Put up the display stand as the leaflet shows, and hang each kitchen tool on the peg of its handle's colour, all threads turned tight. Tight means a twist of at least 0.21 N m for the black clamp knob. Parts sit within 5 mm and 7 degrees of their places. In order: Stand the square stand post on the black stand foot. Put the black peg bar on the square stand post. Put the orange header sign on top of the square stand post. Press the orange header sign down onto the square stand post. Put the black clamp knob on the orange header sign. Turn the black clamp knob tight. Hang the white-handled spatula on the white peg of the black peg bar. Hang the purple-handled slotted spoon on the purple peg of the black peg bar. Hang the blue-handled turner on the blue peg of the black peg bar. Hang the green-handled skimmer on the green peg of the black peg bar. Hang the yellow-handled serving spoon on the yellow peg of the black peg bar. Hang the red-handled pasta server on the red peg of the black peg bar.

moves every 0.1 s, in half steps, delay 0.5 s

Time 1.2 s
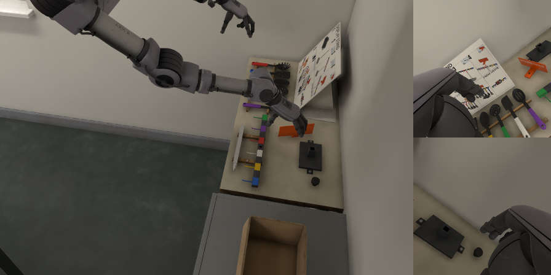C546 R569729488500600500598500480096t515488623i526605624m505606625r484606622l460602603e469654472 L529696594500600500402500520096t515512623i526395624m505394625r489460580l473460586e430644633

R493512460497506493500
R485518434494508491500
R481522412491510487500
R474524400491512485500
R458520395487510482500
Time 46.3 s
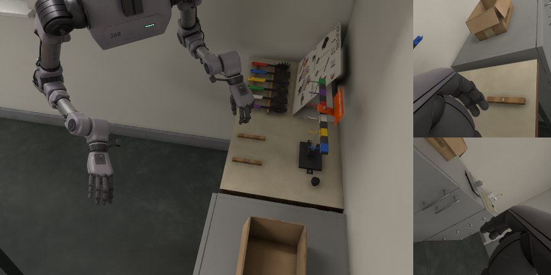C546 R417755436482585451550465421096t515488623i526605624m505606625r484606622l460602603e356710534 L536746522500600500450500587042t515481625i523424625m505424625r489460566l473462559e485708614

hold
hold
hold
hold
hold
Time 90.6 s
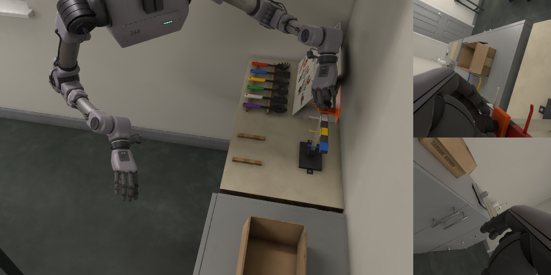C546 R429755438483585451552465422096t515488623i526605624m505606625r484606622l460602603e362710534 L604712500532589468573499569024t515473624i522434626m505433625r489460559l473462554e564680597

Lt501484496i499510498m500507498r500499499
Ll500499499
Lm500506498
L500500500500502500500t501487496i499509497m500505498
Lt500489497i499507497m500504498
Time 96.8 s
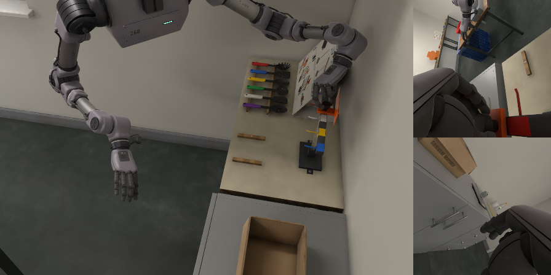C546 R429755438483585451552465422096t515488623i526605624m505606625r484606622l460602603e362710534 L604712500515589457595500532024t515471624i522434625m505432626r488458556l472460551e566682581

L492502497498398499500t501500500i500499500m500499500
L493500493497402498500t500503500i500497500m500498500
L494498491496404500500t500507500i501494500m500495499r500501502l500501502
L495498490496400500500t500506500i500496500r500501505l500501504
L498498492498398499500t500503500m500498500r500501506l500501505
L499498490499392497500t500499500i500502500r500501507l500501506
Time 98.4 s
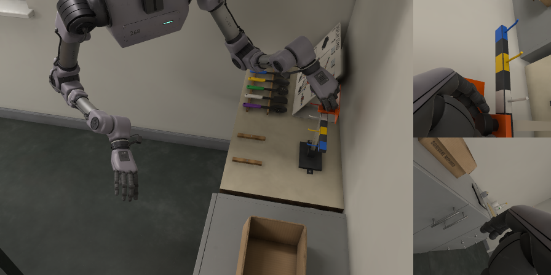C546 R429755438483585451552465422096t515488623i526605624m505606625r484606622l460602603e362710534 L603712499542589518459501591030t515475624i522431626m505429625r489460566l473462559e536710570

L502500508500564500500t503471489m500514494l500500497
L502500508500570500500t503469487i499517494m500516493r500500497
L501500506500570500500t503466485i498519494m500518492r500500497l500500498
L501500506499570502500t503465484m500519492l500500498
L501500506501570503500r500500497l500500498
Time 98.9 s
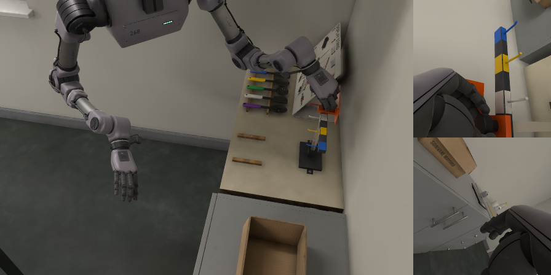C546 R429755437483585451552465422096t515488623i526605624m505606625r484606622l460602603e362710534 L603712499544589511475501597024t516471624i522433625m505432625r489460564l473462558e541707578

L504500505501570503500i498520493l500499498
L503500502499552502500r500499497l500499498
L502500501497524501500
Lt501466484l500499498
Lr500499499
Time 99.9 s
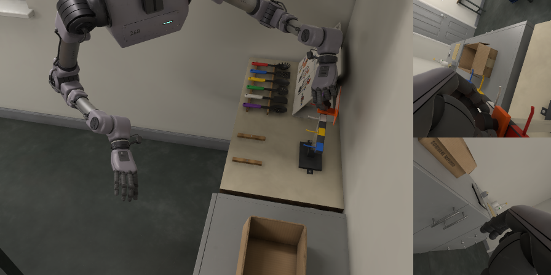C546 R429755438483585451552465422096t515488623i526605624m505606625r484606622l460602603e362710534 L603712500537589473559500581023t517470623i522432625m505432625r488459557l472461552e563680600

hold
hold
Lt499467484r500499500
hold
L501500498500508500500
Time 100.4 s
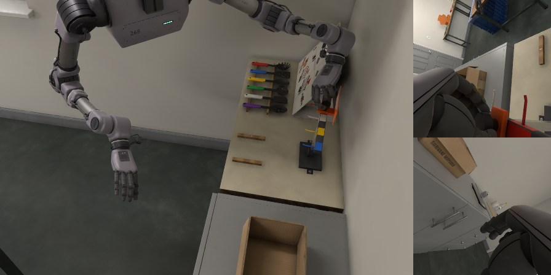C546 R429755438483585451552465422096t515488623i526605624m505606625r484606622l460602603e362710534 L603712500526589462583500556023t517470623i522432625m505432625r488458556l472460550e565680593

L506500499500534500500
L506500499500552500500
L504498498500538500500
hold
hold
Lt498467485
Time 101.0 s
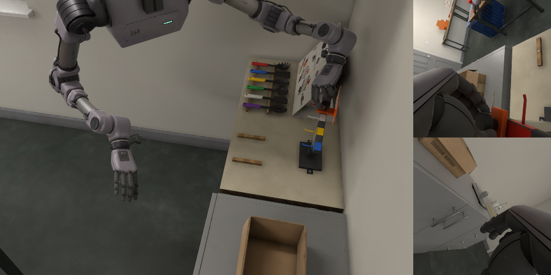C546 R429755438483585451552465422096t515488623i526605624m505606625r484606622l460602603e362710534 L603712500524589461586500552023t517470623i522432625m505432625r488457556l472460550e565681588

L498500499500496500500
L497500498500474500500
L497500498500454500500
L497500498500454500500
L498498499500466500500
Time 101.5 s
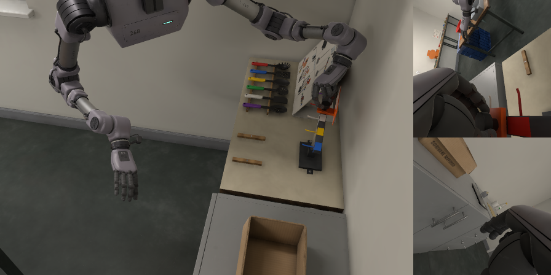C546 R429755438483585451552465422096t515488623i526605624m505606625r484606622l460602603e362710534 L604712500515589457594500533023t517469623i522432625m505432625r488457556l472460550e566682582

L500498500498480499500
L500498500498492499500t505465484i499517494
Lt505468486i499514495m500517493
Lt505472489i499512496m500515494
Lt505475491i499510497m500513495
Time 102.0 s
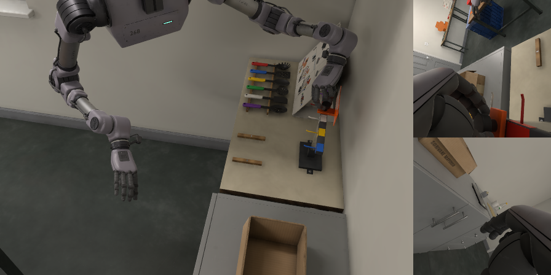C546 R429755438483585451552465422096t515488623i526605624m505606625r484606622l460602603e362710534 L603712500527589464580500560023t512471623i522434625m505432624r488457556l472460550e564681593

hold
Lt505475491
Lt506472490i499511497m500514495
L502496501t506469487i499513496m500516494
L503496502t507465485i499516495m500518493
Lt507463483i499517494m500519492
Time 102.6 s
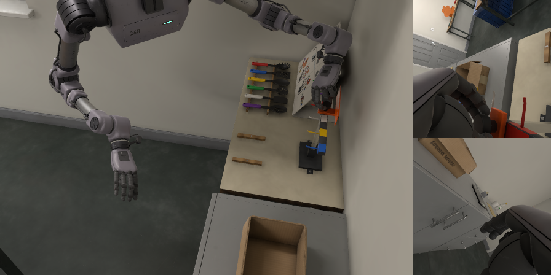C546 R429755438483585451552465422096t515488623i526605624m505606625r484606622l460602603e362710534 L603712500529589465576500565024t511472624i522435624m505432624r488457556l472460550e564680595

L503496499
Lt508463483
hold
L501496498500492500500
L501496498500482500500
L500496500500484500500
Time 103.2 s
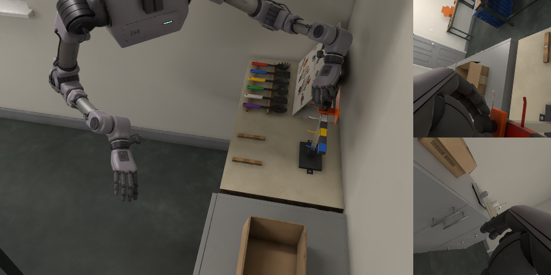C546 R429755438483585451552465422096t515488623i526605624m505606625r484606622l460602603e362710534 L603712500529589465576500564023t512471624i522435624m505432624r488457556l472460550e564680595

L500496500498492499500
L503496499
Lt510463483
hold
hold
L503498499501488498500
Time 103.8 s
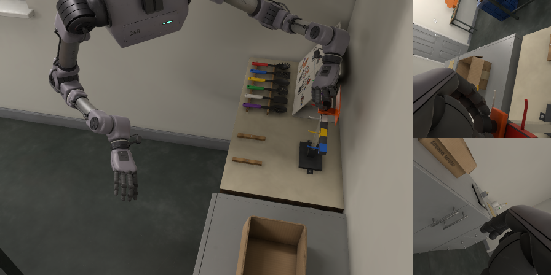C546 R429755438483585451552465422096t515488623i526605624m505606625r484606622l460602603e362710534 L603712500531589468571501571023t512471624i522435624m505432624r488457556l472460550e564680597

L501498498501474498500
L499496497500474500500
hold
L503498499
Lt510463482
hold
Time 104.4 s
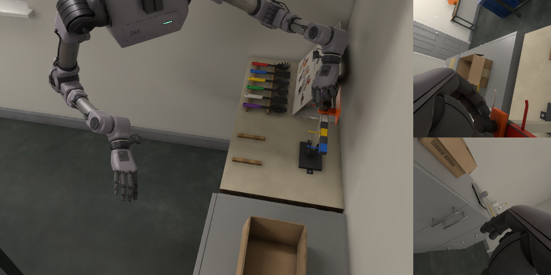C546 R429755438483585451552465422096t515488623i526605624m505606625r484606622l460602603e362710534 L603712500534589470566500575023t512471624i522435624m505432624r488457556l472460550e563680599

L503498502500516500500
L505498503500546500500
L508498503500564500500
L504500500500566500500
L501500498500558500500t504466484i498520493
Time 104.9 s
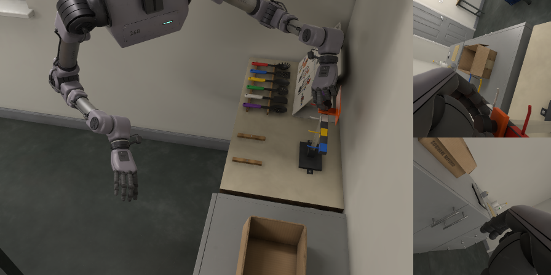C546 R429755438483585451552465422096t515488623i526605624m505606625r484606622l460602603e362710534 L603712500536589472560500580023t513471624i522435624m505432624r488457556l472460550e563680600

L500500500499544502500t501468485i498522492
L500500500501528503500t498469486m500519491
L498500499
Lt496470487
hold
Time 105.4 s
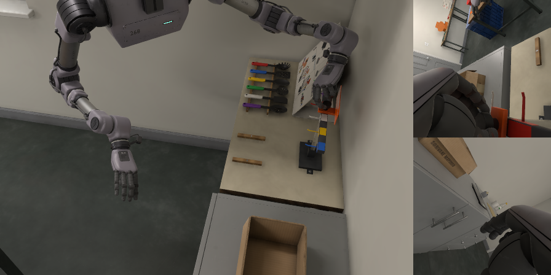C546 R429755438483585451552465422096t515488623i526605624m505606625r484606622l460602603e362710534 L604712500521589459589499545022t521468623i522431625m505432625r488457556l472460550e566682585

L500500500499504502500t494470487
hold
L498500499499498502500
L498500499500482500500
L498500499498470499500t495469486m500520490
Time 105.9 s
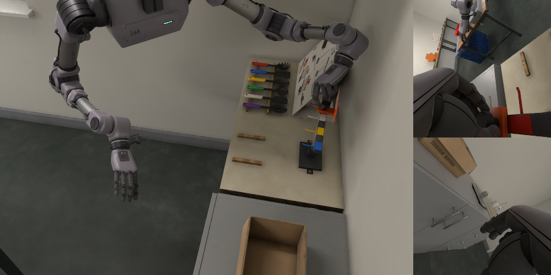C546 R429755438483585451552465422096t515488623i526605624m505606625r484606622l460602603e362710534 L604712500514589457595500530021t523468622i522431625m505432625r488457556l472460550e566682580

L497500498497468501500
L498498499499474502500
L500498500500484500500i499519493
Lt499476491i499513496m500514494
L502498501500498500500t500492498i500504499m500504498
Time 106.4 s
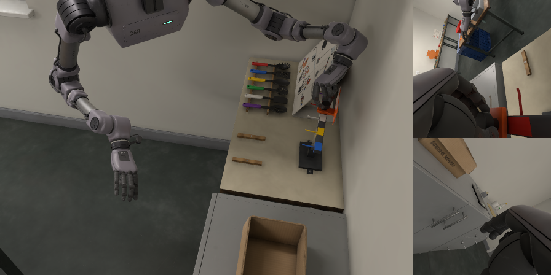C546 R429755438483585451552465422096t515488623i526605624m505606625r484606622l460602603e362710534 L604712500518589459592499539022t519469623i522432625m505432625r488457556l472460550e565682585

Lt501500500i500499500m500500501
Lt501500500i500499500m500499500
Lt500500499i500499500
Lt500500499i500499500m500499499
Lt500502499i500497500m500497499
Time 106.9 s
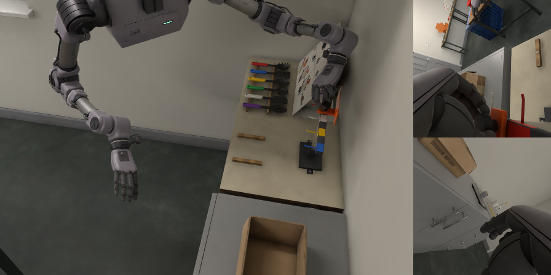C546 R429755438483585451552465422096t515488623i526605624m505606625r484606622l460602603e362710534 L604712500524589462584500554023t515470623i522433625m505432625r488457556l472460550e565681591

Lt499506500i500495500m500496500r500501503l500501503
Lt499506501r500502505l500501504
L497494501t499507501i500495500m500496500r500503506l501502505
L495486504m500498500r500502506l500502505
L492476512i500499500m500499500r500501505l500501504
L491466518500498500500l500500503
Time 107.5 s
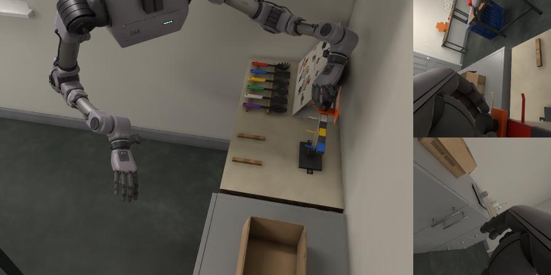C546 R429755438483585451552465422096t515488623i526605624m505606625r484606622l460602603e362710534 L604712500524589462584500554032t516475623i523428625m505427625r488457556l472460551e565681591

L494462520506492499500r500500502l500500502
L496466521512482500500
L498472522519468500500
L502482523524458499500t500499500i500501500m500501500
L505488525525450497500t500497500m500502500
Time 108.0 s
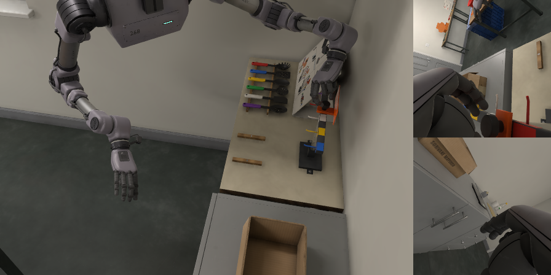C546 R429755438483585451552465422096t515488623i526605624m505606625r484606622l460602603e362710534 L602706502525589462584500555042t515481624i523424625m505424625r489460565l473462558e567675596

L508494524524444496500t501489499i500505500m500506499r500500498l500500498
L507500526519442493500t500498500i500501500m500501500r500499500l500500501
L504506527514440490500t500503500m500499500r500500501l500500501
L504512527508440488500t499506501i500498500r500500501l500500501
L501516524501440487500
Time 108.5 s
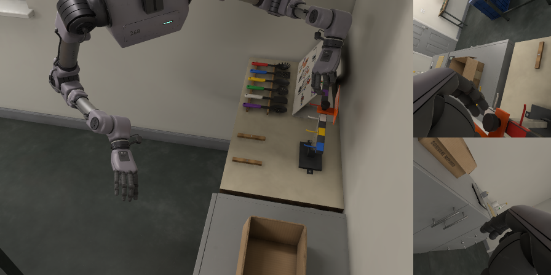C546 R429755438483585451552465422096t515488623i526605624m505606625r484606622l460602603e362710534 L603700509534593489562487578041t515480624i523425625m505425625r489460566l473462559e569668602

L497518524496440483500
L494518525492438483500
L493514526486440484500
L494510527484442485500
L498510529483444486500
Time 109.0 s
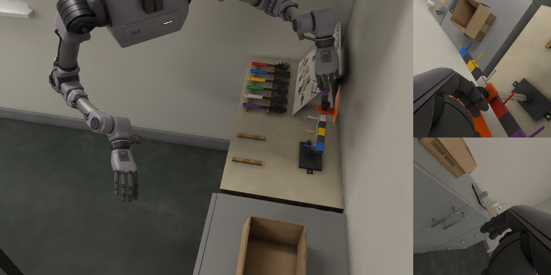C546 R429755438483585451552465422096t515488623i526605624m505606625r484606622l460602603e362710534 L604702518539590520510475596040t515480624i523426625m505426625r489460566l473462560e566671606

L501510529479442489500
L508510529477442492500
L516512527479442496500
L526518526478440498500
L532524520478444500500
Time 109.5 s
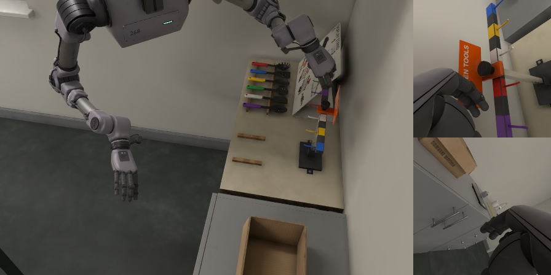C546 R429755438483585451552465422096t515488623i526605624m505606625r484606622l460602603e362710534 L603706525536588530453490588040t515481624i523426625m505426625r489460566l473462560e557682609

L536524518482450503500
L533522512483456504500
L523516505489470502500
L512510503493482500500
L505504503
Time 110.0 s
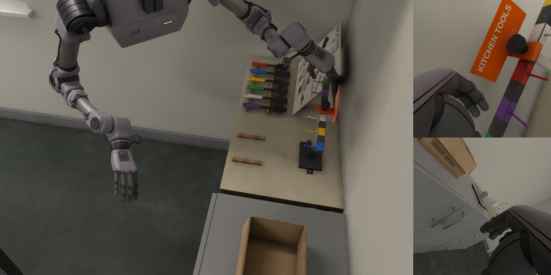C546 R429755438483585451552465422096t515488623i526605624m505606625r484606622l460602603e362710534 L607710532523593527413507550040t515481624i523426625m505426625r489460566l473462560e550692606

L502502501500498500500
L500500500
hold
hold
hold
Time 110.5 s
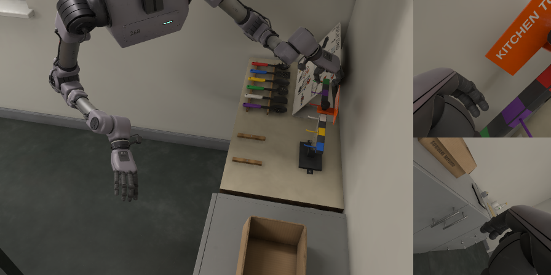C546 R429755438483585451552465422096t515488623i526605624m505606625r484606622l460602603e362710534 L612714534515596522404509526040t515481624i523426625m505426625r489460566l473462560e549695601

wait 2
L500506500
L500514500
L497524501
L496530500500502500500
L494530498
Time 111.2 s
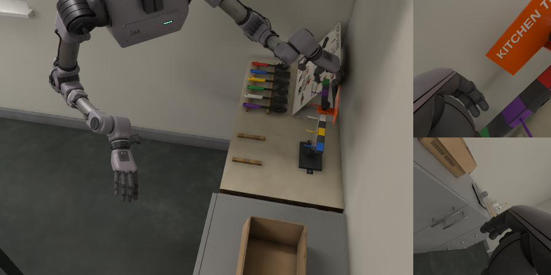C546 R429755438483585451552465422096t515488623i526605624m505606625r484606622l460602603e362710534 L612714534515596523404509525040t515481624i523426625m505426625r489460566l473462560e549695600

L494522501500498500500
L493512500500496500500
L490504501500494500500
L487502501500492500500
L487500501500492500500
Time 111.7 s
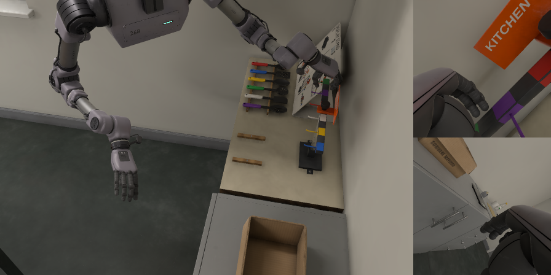C546 R429755438483585451552465422096t515488623i526605624m505606625r484606622l460602603e362710534 L611720534515596523404509526040t515481624i523426625m505426625r489460566l473462560e545699600

L487500501500492500500
L489500502500492500500
L489500502
L492500502500496500500i500502500m500503500
hold
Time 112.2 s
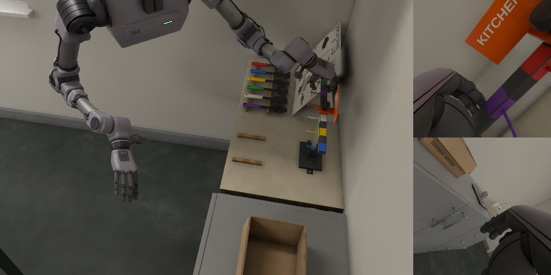C546 R429755438483585451552465422096t515488623i526605624m505606625r484606622l460602603e362710534 L609722534513596523402509520041t515481624i523426625m505425625r489460566l473462560e541702597

Li500504500m500505499
Li500505500m500507499
hold
L496502502i499506499m500508498
L493502503502498501500
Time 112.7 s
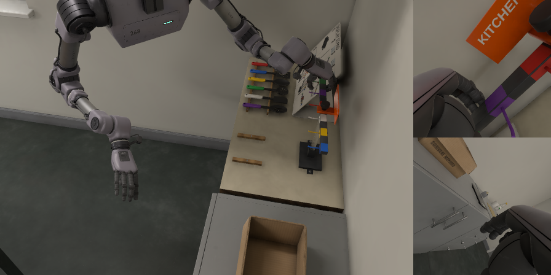C546 R429755438483585451552465422096t515488623i526605624m505606625r484606622l460602603e362710534 L607722534513596524402509516044t515481624i523423626m505422626r489460566l473462560e540704595

L492502502502496501500m500508498
L490502501500494500500i499506499m500508498
L489502502500494500500
L489502502m500509497
hold
Li499507499m500510497
hold
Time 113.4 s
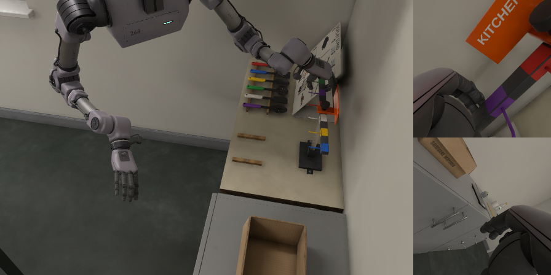C546 R429755437483585451552465422096t515488623i526605624m505606625r484606622l460602603e362710534 L607722534512596525401509514042t515481624i523424626m505423626r489460566l473462560e539705594

hold
L499502502500502500500m500510497
L504502500500504500500
L509500501502508501500i499506499
L513500499500510500500
L513500499500508500500
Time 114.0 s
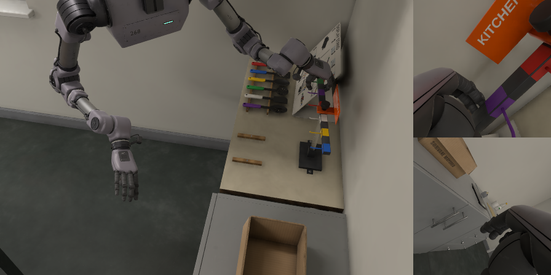C546 R429755438483585451552465422096t515488623i526605624m505606625r484606622l460602603e362710534 L606722535512596525401509512041t515481624i523425625m505424625r489460566l473462560e538706593

L510498499500506500500i500501500m500504499
L506494499i500497501m500502500
L502490501i500495501m500499501
L500480500m500498501
L500470500m500496501
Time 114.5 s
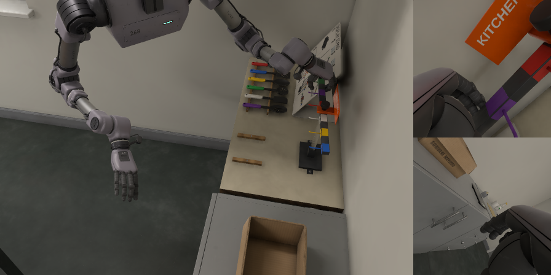C546 R429755438483585451552465422096t515488623i526605624m505606625r484606622l460602603e362710534 L608722534513596524402509518036t515481624i523430625m505430624r489460566l473462560e541703596

L501464498i500499500m500495501
L500466500
L498476499
L500486500m500499500
L500494500m500499500
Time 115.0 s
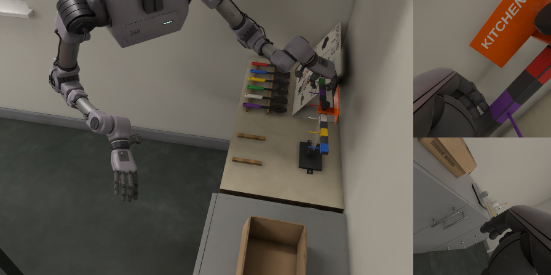C546 R429755438483585451552465422096t515488623i526605624m505606625r484606622l460602603e362710534 L609719534514596524402509520037t515481625i523427626m505431624r489460566l473462560e544701597

hold
hold
hold
hold
hold
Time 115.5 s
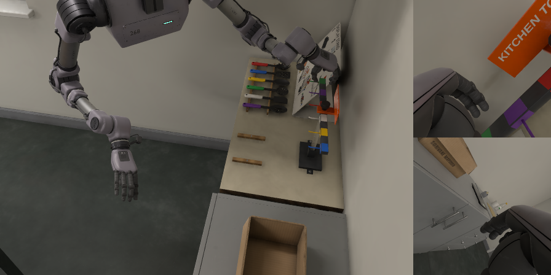C546 R429755438483585451552465422096t515488623i526605624m505606625r484606622l460602603e362710534 L609712534514596524402509520040t515481624i523426626m505426625r489460566l473462560e547698597

R500492500e500492500 L500492500e502490501
R500478500e500478500 L500478500e502476501
R500464500e500464500 L500462500e502462501
R500454500e498458499 L500454500e504456500
R500450500e497458498 L500450500e506454502
R500452500e497458498 L501452498e504456500
R500460500e500460500 L501460498e502458501
R500460500e500460500 L500460500e502458501
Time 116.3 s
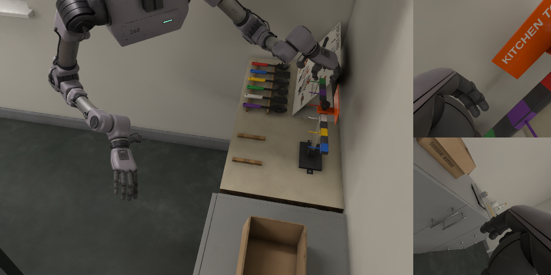C546 R429750438483585451552465422096t515488623i526605624m505606625r484606622l460602603e362705534 L609707534514596524402509520040t515481624i523426626m505426625r489460566l473462560e547694597

R500462500e502462501 L500464500e499462502
R500462500e500460500 L500462500e500460500
R500462500e500460500 L500462500e500460500
R500466500e502460501 L500464500e497462501
R500476500e505464503 L500476500e493468500
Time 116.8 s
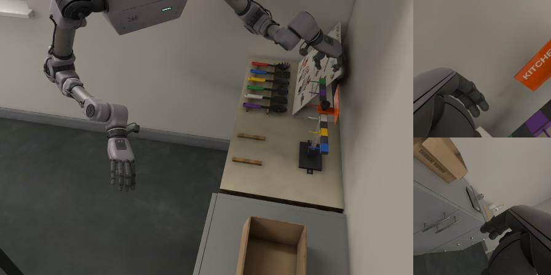C546 R429739438483585451552465422096t515488623i526605624m505606625r484606622l460602603e361694533 L609696534514596524402509520040t515481624i523426626m505426625r489460566l473462560e548682597

hold
hold
hold
hold
hold
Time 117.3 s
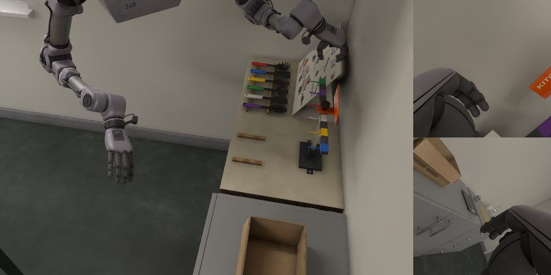C546 R429728438483585451552465422096t515488623i526605624m505606625r484606622l460602603e362683534 L609685534514596524402509520040t515481624i523426626m505426625r489460566l473462560e547671597

L494508506498496499500t500497500i500503500m500502500
L489520514497488501500t500498500i500501500m500501500
L476542527494478501500t501488498i500506499m500505499r500500499l500500499
L464560541491468499500t500499500i500502500m500501500r500501500l500501500
L454574554488460500500t500496500i500503500m500502500r500501500l500501500
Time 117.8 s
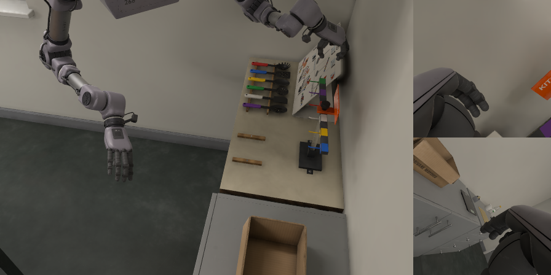C546 R429728438483585451552465422096t515488623i526605624m505606625r484606622l460602603e362683534 L609685534514596524402509520040t515481624i523426626m505426625r489460566l473462560e547671597

L448584559487454499500t500503501i500499501r500500501l500500501
L447588561487450499500t500502500i500499500l500499500
L445586560487452499500i500499500
L444586562486452496500
L444584562486454496500
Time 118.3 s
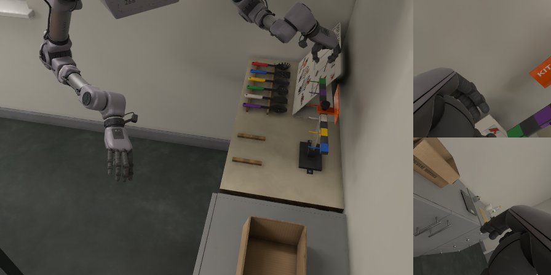C546 R429728438483585451552465422096t515488623i526605624m505606625r484606622l460602603e362683534 L603696541510597520400510500030t515474624i523430625m505429625r489460566l473463559e538675604

L441586562486452496500
L441582562487452494500
L438584563487452494500
L440582561490452494500
L440582561490452494500
